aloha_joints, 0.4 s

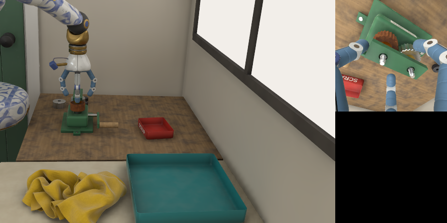R joints 62 49 85 129 -58 62 -34, 400 19 118, 1 0 -100, -1 100 0, 77, tips 0 -47 147, 40 23 147, -40 23 147. Torso joints 524. Base. Camera 445 -1360 586, 19 92 -35, 98 -17 8
[1.091, 0.848, 1.480, 2.255, -1.018, 1.078, -0.586, 0.54, 0.000, -0.047, 0.147, 0.040, 0.023, 0.147, -0.040, 0.023, 0.147, 0.524, 0.000, 0.000, 0.000]

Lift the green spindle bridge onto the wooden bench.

[1.091, 0.848, 1.480, 2.255, -1.018, 1.077, -0.587, 0.47, 0.000, -0.047, 0.147, 0.033, 0.019, 0.147, -0.034, 0.019, 0.147, 0.524, 0.000, 0.000, 0.000]
